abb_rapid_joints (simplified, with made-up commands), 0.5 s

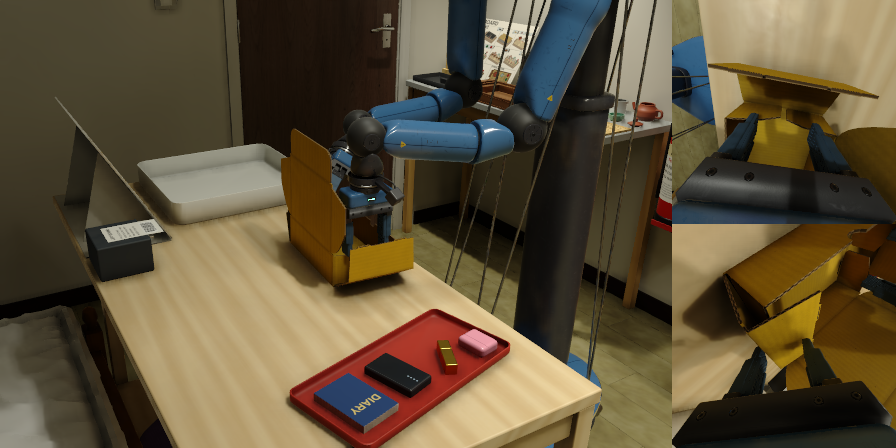R joints -5 -10 97 32 -45 3, 509 -94 83, 64 43 -63, -1 83 56, 51. L joints -10 13 84 0 -98 -79, 508 138 77, -1 0 -100, 100 1 -1, 70. Torso joints 757. Base. Camera 1072 1240 663, -38 -83 -40, -91 41 0
T_ROB_R: MoveAbsJ [-5.2,-10.2,97.2,32.0,-44.6,3.2], v10, fine, tool0;
T_ROB_R: g_MoveTo 50.6;
T_ROB_L: MoveAbsJ [-10.3,13.1,84.1,-0.1,-97.8,-79.2], v10, fine, tool0;
T_ROB_L: g_MoveTo 69.7;
Set_torso [757.2];
Set_base [0.0,0.0,0.0];

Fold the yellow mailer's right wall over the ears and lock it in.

T_ROB_R: MoveAbsJ [-20.0,-8.6,98.2,-4.6,-46.0,26.9], v300, fine, tool0;
T_ROB_R: g_MoveTo 50.5;
T_ROB_L: MoveAbsJ [-10.2,12.9,82.9,0.0,-96.7,-79.3], v20, fine, tool0;
T_ROB_L: g_MoveTo 70.0;
Set_base [-0.1,-0.1,0.0];
